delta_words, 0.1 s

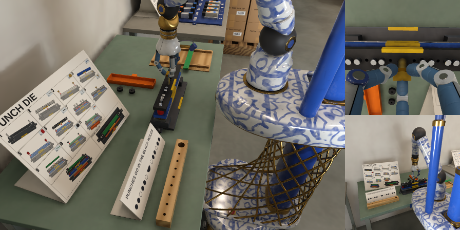R -14 554 877, 0 100 1, -66 1 -75, 16, tips 0 -16 146, 14 8 146, -14 8 147. Base. Camera 1530, 0 66 75, 100 0 0

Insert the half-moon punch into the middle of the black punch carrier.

R left 1 close 15t500505498i493497497m508495496 B500500500
